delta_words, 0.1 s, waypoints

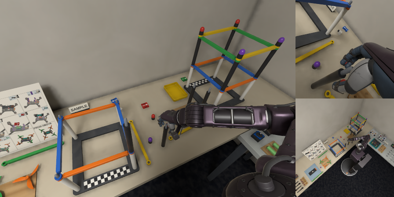R 78 548 336, -1 100 0, -63 0 78, 38, tips 13 14 105, 20 64 106, 5 64 106, -9 34 56, -18 32 50. Base. Head -23 47. Camera 1481, 0 73 68, 100 0 0

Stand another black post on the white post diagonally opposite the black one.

R down 17 away 1 cw 1 close 1t500499500m501501500r500500500l500500500 B500500500 E500501
